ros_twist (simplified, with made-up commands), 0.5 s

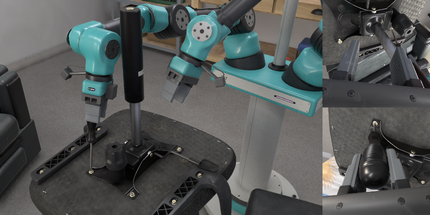R 891 -113 964, 25 3 -97, -83 -51 -23, 33. L 720 16 1000, 47 -13 -87, 88 8 47, 49. Camera 1319 519 1450, -63 -57 -53, -67 74 0

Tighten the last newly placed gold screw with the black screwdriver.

right_twist: {linear: {x: -0.006, y: -0.002, z: 0.016}, angular: {x: 0.00, y: 0.00, z: 0.00}}
right_gripper: {position: 0.000}
left_twist: {linear: {x: 0.000, y: 0.000, z: 0.000}, angular: {x: 0.00, y: 0.00, z: 0.00}}
left_gripper: {position: 0.049}
